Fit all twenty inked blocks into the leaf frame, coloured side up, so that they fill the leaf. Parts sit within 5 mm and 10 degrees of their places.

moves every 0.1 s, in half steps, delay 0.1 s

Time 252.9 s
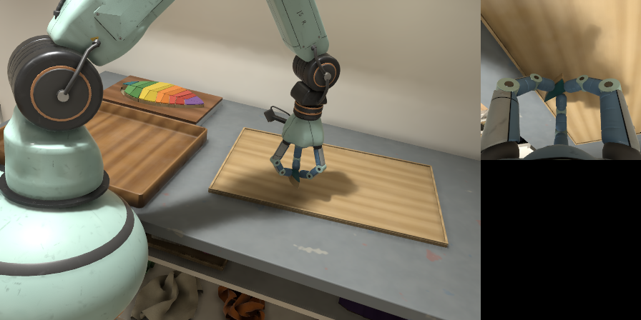C531 R545636469500600499592501540018t500481632i513507632m486509633e495504448

R430454566
R418460577500498500500
R411468582
R410482584
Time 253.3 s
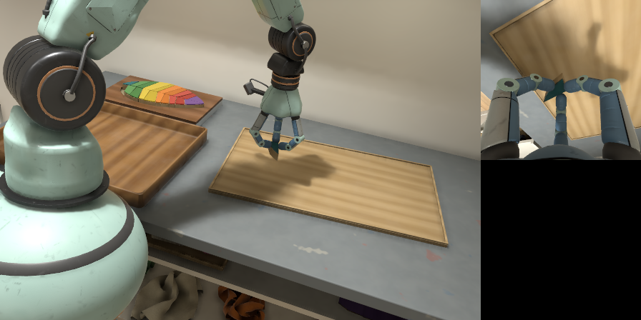C531 R530627483500600499591500540018t500481632i513507632m486509633e482498452

R409494586501498503500
R412500585m504494496
R412500585502498501500
R410500584
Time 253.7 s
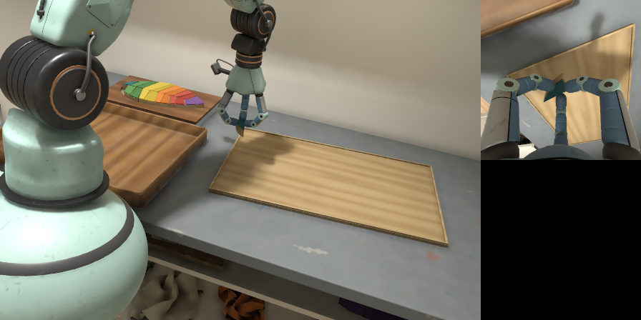C531 R511625501500600499591500541018t500481632i512507632m486508633e473497459

R408500584
R409500586502498501500
R411502582
R410502584i498498499
